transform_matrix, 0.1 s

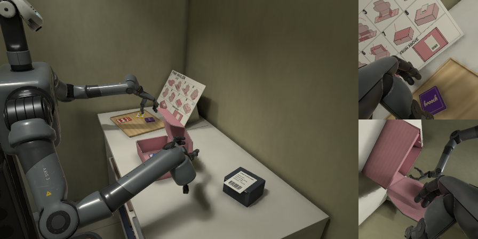R 580 -206 165, 87 47 -15, -48 88 -2, 50, tips 17 13 124, 27 80 125, 6 80 124, -16 80 121. L 615 407 80, 0 0 -100, -100 -4 0, 69, tips 17 -4 124, 27 -89 125, 6 -89 124, -16 -89 121. Base. Camera 180 -947 681, 39 82 -42, 91 -42 3
right matrix: -0.121 -0.477 0.871 0.580 -0.093 0.879 0.468 -0.206 -0.988 -0.024 -0.150 0.165; gripper: 0.050; thumb: 0.017 0.013 0.124; index: 0.027 0.080 0.125; middle: 0.006 0.080 0.124; ring: -0.016 0.080 0.121
left matrix: 0.045 -0.999 0.002 0.615 -0.999 -0.045 0.000 0.407 0.000 -0.002 -1.000 0.080; gripper: 0.069; thumb: 0.017 -0.004 0.124; index: 0.027 -0.089 0.125; middle: 0.006 -0.089 0.124; ring: -0.016 -0.089 0.121
base: 0.000 0.000 0.000

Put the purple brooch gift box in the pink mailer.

right matrix: -0.121 -0.477 0.871 0.580 -0.093 0.879 0.468 -0.206 -0.988 -0.024 -0.151 0.165; index: 0.027 0.079 0.125; middle: 0.006 0.080 0.125
left matrix: 0.045 -0.999 0.002 0.615 -0.999 -0.045 0.000 0.407 0.000 -0.002 -1.000 0.061; thumb: 0.017 -0.004 0.123
